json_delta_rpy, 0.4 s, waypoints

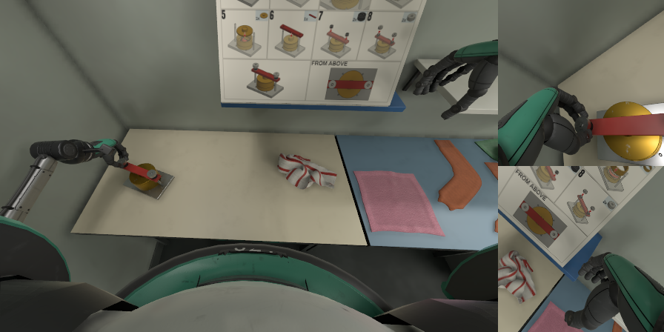R 419 -378 1193, 0 1 -100, 98 18 0, 65, tips 15 7 124, 21 86 126, 4 86 125, -13 87 122, -28 89 109. L 438 487 891, -1 1 -100, -99 -10 1, 19, tips 17 -31 124, 23 -64 125, 5 -65 125, -9 -40 59, -21 -39 54. Base. Head 2 55. Camera 78 4 1431, 55 2 -83, 4 -100 0

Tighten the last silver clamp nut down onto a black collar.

{"right": {"position": {"x": 0.1, "y": -0.7, "z": -0.3}, "thumb": {"thumb_x": -0.2, "thumb_y": -0.4, "thumb_z": -0.3}, "index": {"index_x": -0.1, "index_y": -0.5, "index_z": 0.0}, "middle": {"middle_x": 0.0, "middle_y": -0.3, "middle_z": -0.4}, "ring": {"ring_x": -0.2, "ring_y": 0.5, "ring_z": 0.0}, "little": {"little_x": 0.1, "little_y": 0.0, "little_z": 0.2}}, "left": {"position": {"x": 1.8, "y": -0.2, "z": 2.6}, "rotation": {"roll": 0.0, "pitch": -0.5, "yaw": -28.8}, "grip": 0.04, "thumb": {"thumb_x": 1.1, "thumb_y": -36.7, "thumb_z": -17.9}, "index": {"index_x": -1.9, "index_y": 19.7, "index_z": -8.0}, "middle": {"middle_x": 0.7, "middle_y": 17.4, "middle_z": -7.7}, "ring": {"ring_x": -0.9, "ring_y": -1.7, "ring_z": -3.6}, "little": {"little_x": -0.1, "little_y": -1.0, "little_z": -2.2}}}
